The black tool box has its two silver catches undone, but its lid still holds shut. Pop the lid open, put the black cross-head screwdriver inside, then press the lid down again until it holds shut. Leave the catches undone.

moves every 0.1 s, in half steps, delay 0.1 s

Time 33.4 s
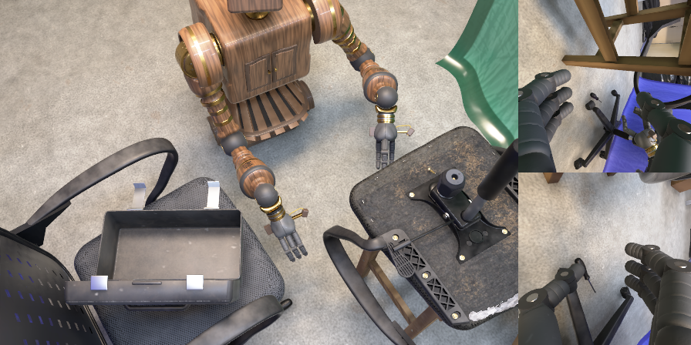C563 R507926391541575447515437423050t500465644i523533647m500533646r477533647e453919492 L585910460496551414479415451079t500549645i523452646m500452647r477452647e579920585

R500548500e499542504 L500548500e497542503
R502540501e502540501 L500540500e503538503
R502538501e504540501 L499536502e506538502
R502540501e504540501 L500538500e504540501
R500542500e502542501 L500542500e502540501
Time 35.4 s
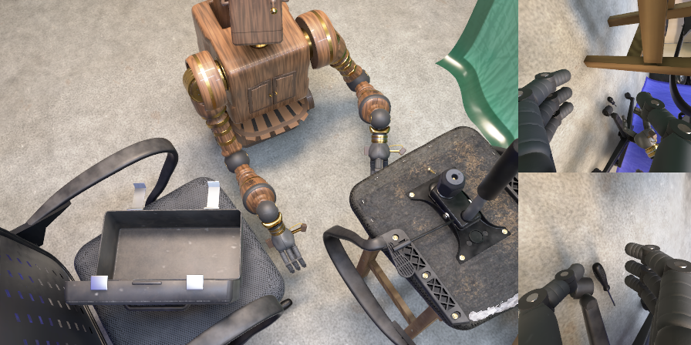C563 R508959391541575447516437424050t500465644i523533647m500533646r477533647e453955492 L586943460496551414479415451079t500549645i523452646m500452647r477452647e579955585

R496516475504500506500t500506500i500497500m500497500r500497500
R493528457507500511500t500500501i500499500m500499500r500499500
R485538437506500517500t500504500i500497500m500498500r500497500
R476542421506500524500t500514496i500491498m500492498r500491498
R465542410501498530500t500502500i500499500m500499500r500499500
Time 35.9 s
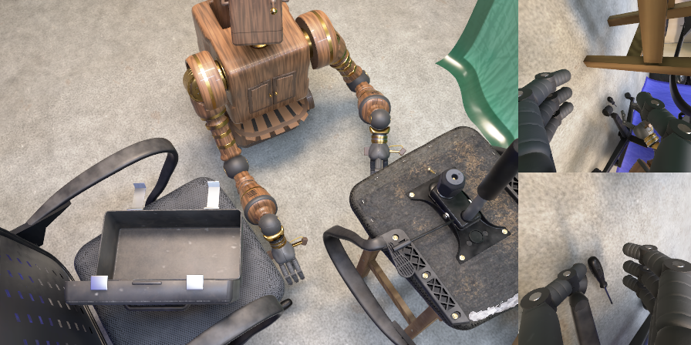C563 R506965382534580450521442421044t500468645i523530647m500530646r477530647e453950484 L585943460496551414479415451079t500549645i523452646m500452647r477452647e579955584

R457540409498494533500i500501500m500500501r500501500
R453544414498486533500t500494502m500502501
R451546424499478532500
R457548439503470527500
R460548457506468519500t500499500
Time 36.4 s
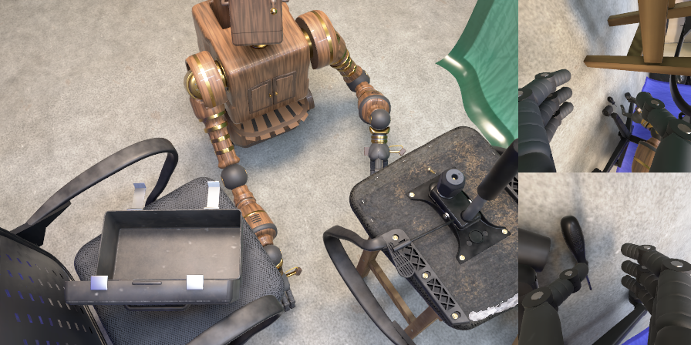C563 R493979357513588454547453425040t500470645i523528646m500528647r477528646e453935465 L585943460496551414479415451079t500549645i523452646m500452647r477452647e579955584

R470542476509472510500 L500500500
R485532488509478504500 L502500501
R496514494
hold
hold
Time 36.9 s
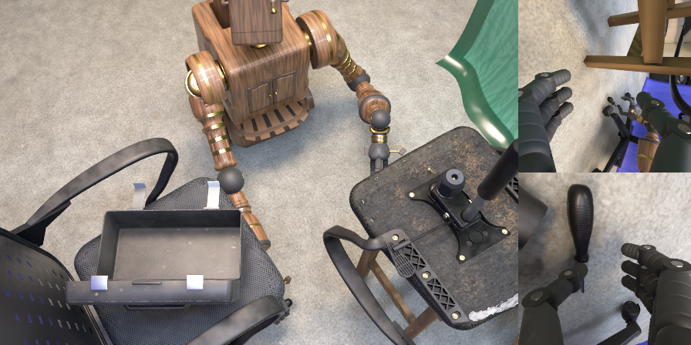C563 R488987352515591462564461434041t500470645i523528646m500528647r477528646e451921455 L585943460496551414479415451079t500549645i523452646m500452647r477452647e579955585

R500500500
hold
hold
hold
hold
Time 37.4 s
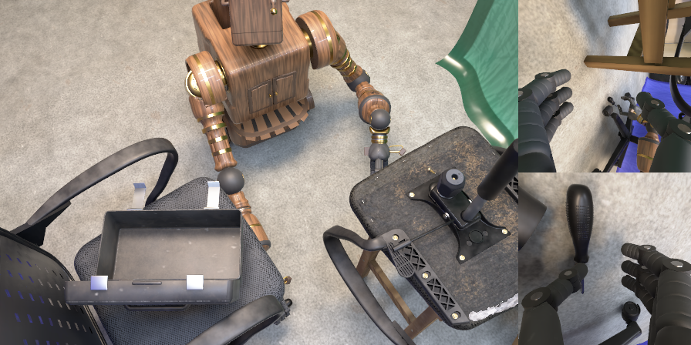C563 R488988352515591462564461434041t500470645i523528646m500528647r477528646e451921455 L586943460497551414479415451079t500549645i523452646m500452647r477452647e579955584

R496498499 L498500499
R496496499500500500500
R494496498 L499498497
hold
hold
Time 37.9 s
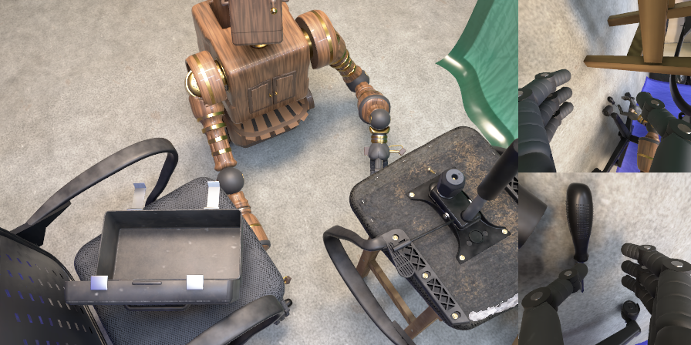C563 R488987352515591462564461434041t500470645i523528646m500528647r477528646e451922455 L585943460496551414479415451079t500549645i523452646m500452647r477452647e579956584

R499506502 L500500500
R499514504
R500522506
R502524505503498499500 L501498503
R504526508
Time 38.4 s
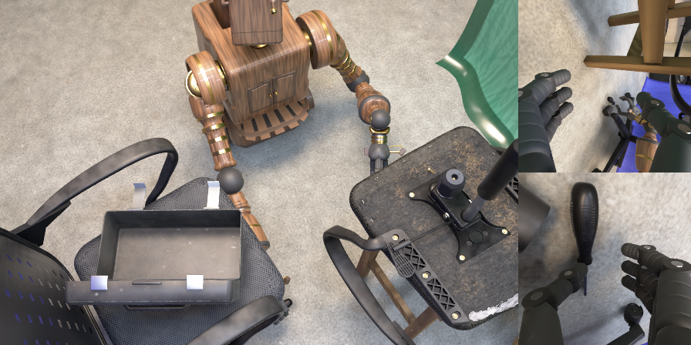C563 R487991353516591462564462434041t500470645i523528646m500528647r477528646e451922455 L585943460496551414479415451079t500549645i523452646m500452647r477452647e579956584

R502524507 L500500500
R501526509
R500518506
R500516506
R498514506
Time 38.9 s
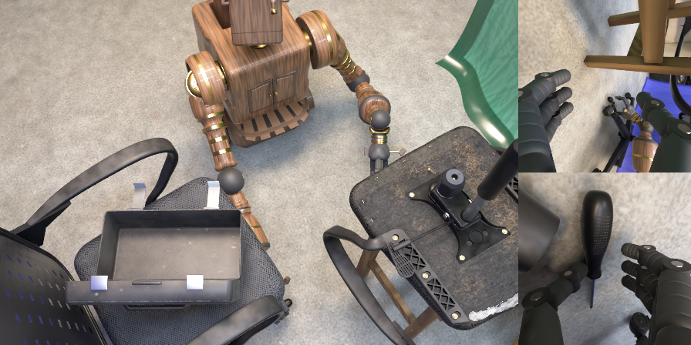C563 R488997355516592463564462434041t500470645i523528646m500528647r477528646e451922455 L585943460496551414479415451079t500549645i523452646m500452647r477452647e579955584

R500514504
R503514503
R505510504
R501506503
R501508503
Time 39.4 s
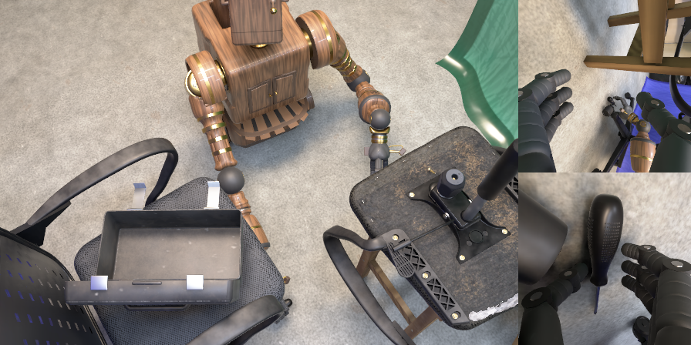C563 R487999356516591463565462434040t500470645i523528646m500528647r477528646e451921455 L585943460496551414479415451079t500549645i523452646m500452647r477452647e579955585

R501506503
hold
R501506503501500498500
R501506503
R499506502
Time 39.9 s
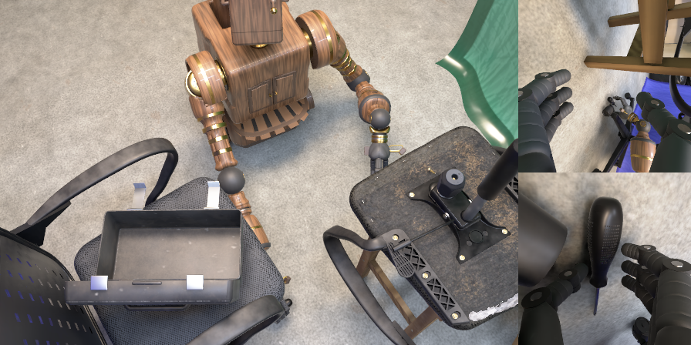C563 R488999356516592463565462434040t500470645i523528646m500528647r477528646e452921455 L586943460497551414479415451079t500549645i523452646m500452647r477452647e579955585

R499506502 L500500500
R497506503 L500498500
Rt500498501
hold
Rt500502501i500496500m500496500r500496500 L500500500
